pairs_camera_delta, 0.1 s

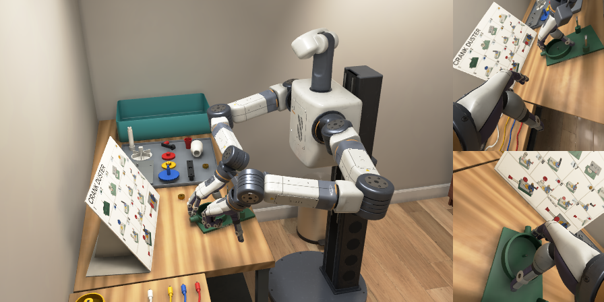R -63 215 1549, 3 88 47, -98 12 -16, 96, tips 18 -26 115, 13 101 125, 3 102 126, -12 101 122, -28 100 105. L -6 231 1293, 2 89 45, 78 27 -57, 96, tips 15 12 123, 23 -106 124, 6 -106 125, -10 -40 66, -22 -39 60. Base. Camera 926, -2 -89 -45

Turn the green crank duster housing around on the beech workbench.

R: position x=-3 y=+7 z=-9 rotation rx=-0.9 ry=-6.2 rz=-3.2 grip=-1 thumb thumb_x=-3 thumb_y=+8 thumb_z=+4 index index_x=+8 index_y=+1 index_z=+1 middle middle_x=+1 middle_y=+1 middle_z=+0 ring ring_x=+0 ring_y=+0 ring_z=+0 little little_x=+0 little_y=+0 little_z=+0 | L: position x=-1 y=+3 z=-1 rotation rx=+0.1 ry=+0.0 rz=-0.1 thumb thumb_x=+0 thumb_y=+0 thumb_z=+0 index index_x=+0 index_y=+0 index_z=+0 ring ring_x=+0 ring_y=+0 ring_z=+0 little little_x=+0 little_y=+0 little_z=+0 | base forward=+0 left=+0 turn_left=+0.0
